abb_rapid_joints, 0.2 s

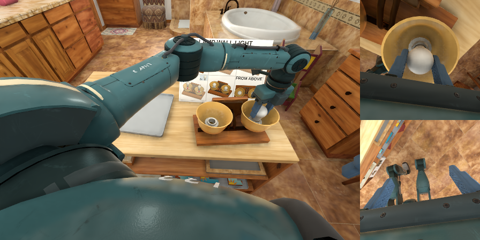R joints 109 52 -85 125 -69 99 -105, 340 -181 283, 0 0 -100, 0 -100 0, 110. L joints 88 7 -93 54 90 -86 101, 577 39 125, 0 0 -100, 80 -60 0, 46. Torso joints 353. Base. Head 38 49. Camera 91 48 518, 52 40 -75, 61 -79 0
T_ROB_R: MoveAbsJ [108.8,51.9,-85.3,124.7,-69.1,99.1,-105.0], vmax, fine, tool0;
T_ROB_R: g_MoveTo 110.0;
T_ROB_L: MoveAbsJ [87.6,6.9,-93.1,54.3,90.0,-85.8,100.8], vmax, fine, tool0;
T_ROB_L: g_MoveTo 46.0;
Set_torso [353.4];
Set_base [0.0,0.0,0.0];
Set_head [37.6,48.9];

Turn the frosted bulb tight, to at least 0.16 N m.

T_ROB_R: MoveAbsJ [110.1,51.5,-84.4,123.6,-67.4,100.4,-105.2], vmax, fine, tool0;
T_ROB_L: MoveAbsJ [89.5,7.4,-94.3,55.0,92.3,-85.6,73.9], vmax, fine, tool0;
T_ROB_L: g_MoveTo 41.1;
Set_torso [341.1];
Set_base [-0.1,0.1,0.0];
